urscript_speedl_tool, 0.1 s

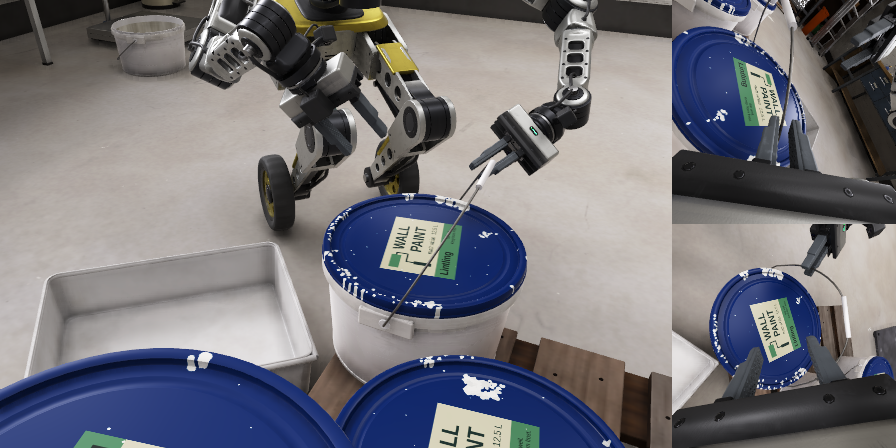R 42 362 804, 63 77 10, 76 -59 -28, 55. L 252 456 888, -81 35 -46, -58 -57 59, 14. Camera 902, 1 54 84, 100 -1 0

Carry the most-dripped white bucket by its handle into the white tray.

speedl(in_tool([-0.047, 0.183, 0.051, -0.21, 0.04, 0.19]), a=5) # right
rq_move(127) # right
speedl(in_tool([-0.007, 0.107, 0.055, 0.17, -0.19, 0.66]), a=5) # left
rq_move(224) # left
